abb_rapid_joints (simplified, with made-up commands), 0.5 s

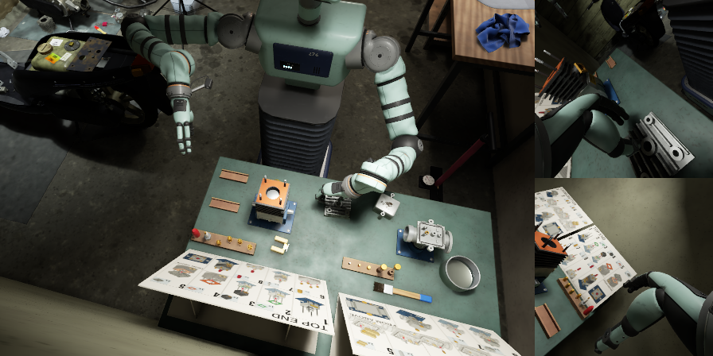R joints 48 90 -17 133 76 -64 69, 508 -242 243, 41 13 -90, 86 26 43, 81, tips 13 -11 103, 20 89 104, 5 90 105. L joints 48 38 -12 102 118 -126 5, 497 182 55, -1 12 -99, -10 99 12, 36, tips 12 -15 104, 17 -64 105, 3 -64 105. Torso joints 186. Base. Camera 933 93 969, -45 -12 -89, -24 97 -1
T_ROB_R: MoveAbsJ [47.8,90.3,-16.7,132.9,76.2,-64.2,69.5], v10, fine, tool0;
T_ROB_R: g_MoveTo 80.6;
T_ROB_R: Set_thumb [12.7,-10.7,103.1];
T_ROB_R: Set_index [20.0,89.1,104.3];
T_ROB_R: Set_middle [5.0,89.5,105.3];
T_ROB_L: MoveAbsJ [47.6,38.0,-12.2,101.6,118.5,-126.2,4.5], v10, fine, tool0;
T_ROB_L: g_MoveTo 36.4;
T_ROB_L: Set_thumb [12.3,-15.3,104.1];
T_ROB_L: Set_index [17.4,-64.2,105.4];
T_ROB_L: Set_middle [3.0,-64.3,105.1];
Set_torso [185.9];
Set_base [0.0,0.0,0.0];

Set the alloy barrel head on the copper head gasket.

T_ROB_R: Set_thumb [12.8,-10.0,103.1];
T_ROB_R: Set_index [20.1,89.0,104.4];
T_ROB_R: Set_middle [5.6,90.2,104.9];
T_ROB_L: MoveAbsJ [47.2,37.8,-12.3,101.6,117.9,-126.0,4.2], v10, fine, tool0;
T_ROB_L: g_MoveTo 36.6;
T_ROB_L: Set_thumb [12.5,-15.3,104.6];
T_ROB_L: Set_index [17.4,-64.3,105.3];
T_ROB_L: Set_middle [3.1,-64.3,105.1];
